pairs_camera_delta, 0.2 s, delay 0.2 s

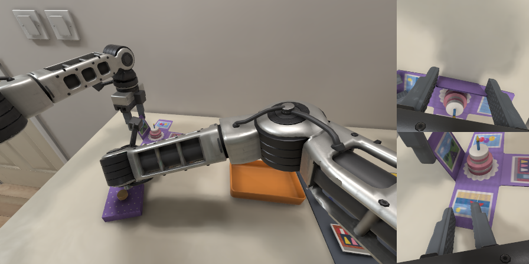R -176 59 512, -16 -3 99, 98 -11 15, 22. L -215 -38 570, 0 79 62, 19 -61 77, 62. Base. Head 5 38. Camera 377, 0 -79 -61

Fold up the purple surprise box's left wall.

R: position x=+1 y=+2 z=+2 rotation rx=-0.6 ry=+0.1 rz=-0.1 | L: position x=+6 y=-1 z=-1 rotation rx=+0.0 ry=+0.0 rz=-0.1 grip=-2 | base forward=+0 left=+0 turn_left=+0.0
